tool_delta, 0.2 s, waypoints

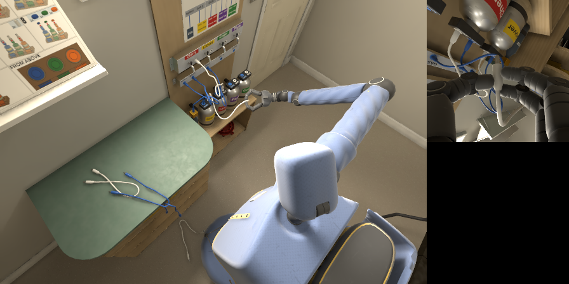R 273 1131 938, -95 30 2, 12 46 -88, 6, tips 0 -16 158, 15 13 161, -15 12 160. Base. Camera 1950, 4 88 48, 100 -5 0

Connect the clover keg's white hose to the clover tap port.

R463442493507479476494t500518489i500484490m500485492 B500500500
